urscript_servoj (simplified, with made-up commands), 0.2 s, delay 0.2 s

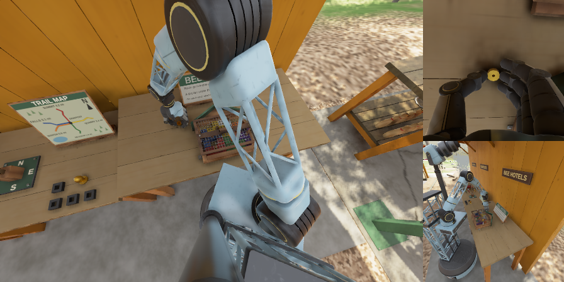R joints -61 37 3 105 -8 39 125, 361 570 25, 4 -5 -100, 57 -82 6, 24, tips 0 -25 175, 30 23 177, 0 23 178, -30 21 178. Torso joints 451. Base. Camera -3 224 760, 39 14 -91, 34 -94 0
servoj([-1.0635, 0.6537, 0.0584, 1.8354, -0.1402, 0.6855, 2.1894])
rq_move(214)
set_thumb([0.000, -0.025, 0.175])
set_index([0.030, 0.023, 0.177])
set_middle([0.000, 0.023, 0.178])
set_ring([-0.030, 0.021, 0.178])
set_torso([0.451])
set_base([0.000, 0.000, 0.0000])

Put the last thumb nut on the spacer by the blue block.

servoj([-1.0633, 0.6460, 0.0589, 1.8341, -0.1386, 0.6943, 2.1879])
rq_move(242)
set_thumb([0.000, -0.017, 0.173])
set_index([0.030, 0.020, 0.177])
set_middle([0.000, 0.017, 0.177])
set_ring([-0.030, 0.018, 0.177])
